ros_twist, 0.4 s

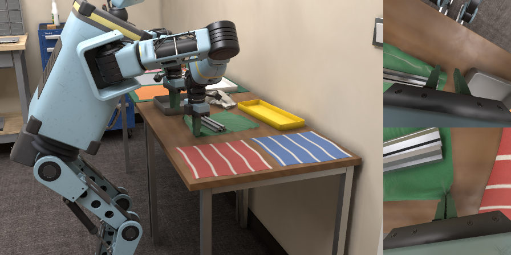R 375 -113 799, -1 0 -100, 21 -98 0, 2. L 345 83 848, 0 -1 -100, -22 98 -1, 33. Base. Camera -106 -1612 1381, 28 90 -34, 95 -30 -1

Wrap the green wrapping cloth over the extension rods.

right_twist: {linear: {x: 0.000, y: 0.000, z: 0.000}, angular: {x: 0.00, y: -0.01, z: 0.00}}
right_gripper: {position: 0.000}
left_twist: {linear: {x: 0.010, y: 0.002, z: -0.004}, angular: {x: 0.03, y: -0.06, z: 0.00}}
left_gripper: {position: 0.033}
cmd_vel: {linear: {x: 0.000, y: 0.000}, angular: {z: 0.000}}
